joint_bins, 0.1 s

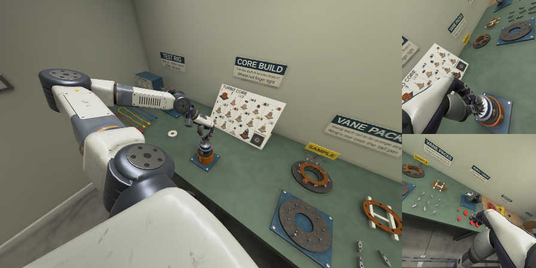R joints -42 72 88 114 90 -98 7, 343 -523 1265, 0 0 -100, 100 0 0, 96, tips 15 -12 123, 21 106 124, 4 106 125, -13 107 122, -28 104 102. L joints 61 110 -81 121 100 -34 -16, 374 455 1042, 0 0 -100, -93 37 0, 5, tips 16 -36 124, 25 -56 125, 6 -55 125, -10 -43 56, -22 -42 51. Torso joints 796. Base. Head 57 43. Camera 95 69 1512, 40 61 -69, 84 -54 0

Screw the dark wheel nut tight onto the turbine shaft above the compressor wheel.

128 128 128 128 128 128 128 255 128 128 128 128 128 128 128 128 128 128 128 128 128 128 128 134 122 126 117 149 111 87 0 128 128 128 128 128 128 128 128 128 128 128 128 128 128 128 128 128 128 128 128 128
